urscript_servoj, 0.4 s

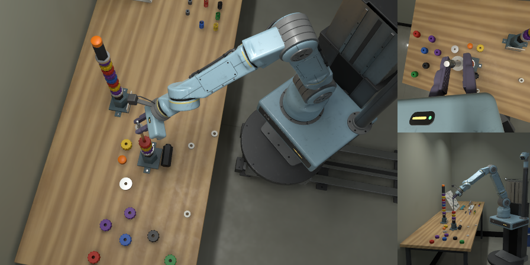R joints 14 19 -5 106 -30 10 -148, 624 -199 1042, 67 -32 -67, -43 -90 -1, 22. Torso joints 445. Base. Camera 760 268 2211, -21 -27 -94, -80 60 1
servoj([0.2397, 0.3360, -0.0860, 1.8490, -0.5309, 0.1718, -2.5897])
rq_move(177)
set_torso([0.445])
set_base([0.000, 0.000, 0.0000])

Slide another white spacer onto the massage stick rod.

servoj([-0.0118, 0.4969, -0.4161, 1.9657, -0.4760, -0.1506, -2.3799])
rq_move(211)
set_base([0.000, 0.000, -0.0003])
